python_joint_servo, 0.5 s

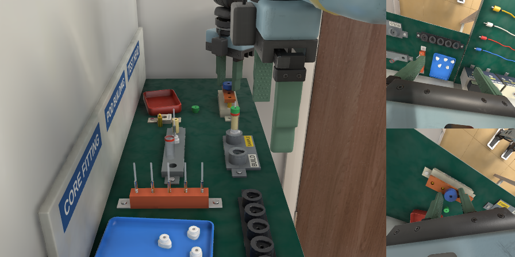R joints 73 66 -65 94 -105 82 163, 465 -438 863, 0 0 -100, -68 74 0, 36. L joints 101 22 -75 98 -96 103 -106, 469 71 1023, 0 0 -100, 0 100 0, 110. Torso joints 465. Base. Camera 553 461 1206, 0 -89 -46, -100 1 -1
right.servo_j([1.267, 1.151, -1.131, 1.644, -1.829, 1.440, 2.851])
right.gripper.move(0.036)
left.servo_j([1.759, 0.392, -1.309, 1.719, -1.674, 1.794, -1.844])
left.gripper.move(0.110)
torso.move(0.465)
base.move(0.000, 0.000, 0.000)

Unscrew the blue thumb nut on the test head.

right.servo_j([1.284, 1.154, -1.154, 1.645, -1.822, 1.432, 2.592])
right.gripper.move(0.023)
